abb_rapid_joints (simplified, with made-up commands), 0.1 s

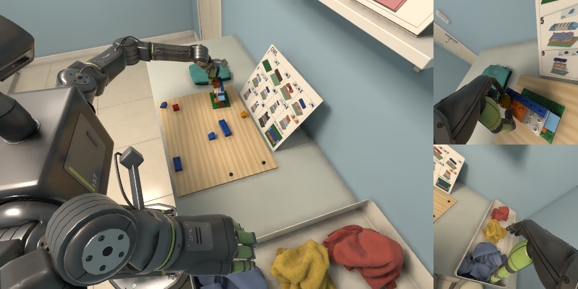R joints 3 124 27 128 -74 64 -128, 371 -261 414, 0 0 -100, 100 0 0, 96, tips 15 -12 123, 21 106 124, 4 106 125, -13 107 122, -28 104 102. L joints 55 72 -63 81 46 -69 75, 497 579 113, -1 -2 -100, -51 -86 2, 23, tips 17 -20 107, 17 -72 108, 6 -45 63, -10 -42 56, -22 -41 51. Torso joints 437. Base. Camera 377 -349 820, 7 59 -80, 99 -16 -3
T_ROB_R: MoveAbsJ [2.8,124.4,26.9,128.3,-73.9,63.7,-127.5], v10, fine, tool0;
T_ROB_R: g_MoveTo 96.0;
T_ROB_R: Set_thumb [14.9,-12.0,123.1];
T_ROB_R: Set_index [21.1,105.6,124.2];
T_ROB_R: Set_middle [3.9,106.3,125.3];
T_ROB_R: Set_ring [-12.5,106.7,121.6];
T_ROB_R: Set_little [-28.2,104.4,102.2];
T_ROB_L: MoveAbsJ [54.7,71.6,-62.5,80.5,45.6,-69.5,75.2], v10, fine, tool0;
T_ROB_L: g_MoveTo 23.3;
T_ROB_L: Set_thumb [17.3,-20.1,106.6];
T_ROB_L: Set_index [17.1,-72.1,107.6];
T_ROB_L: Set_middle [6.3,-44.7,63.0];
T_ROB_L: Set_ring [-10.4,-42.4,56.4];
T_ROB_L: Set_little [-21.9,-41.3,51.3];
Set_torso [436.6];
Set_base [0.0,0.0,0.0];

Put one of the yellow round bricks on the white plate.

T_ROB_L: MoveAbsJ [54.7,71.8,-62.4,80.9,45.7,-69.7,75.3], v20, fine, tool0;
T_ROB_L: g_MoveTo 23.5;
T_ROB_L: Set_thumb [17.2,-20.5,107.0];
T_ROB_L: Set_index [17.2,-73.3,107.6];
T_ROB_L: Set_middle [6.3,-43.7,68.0];
T_ROB_L: Set_ring [-10.4,-41.4,58.4];
T_ROB_L: Set_little [-21.9,-41.3,54.3];
Set_base [0.0,-0.1,0.0];
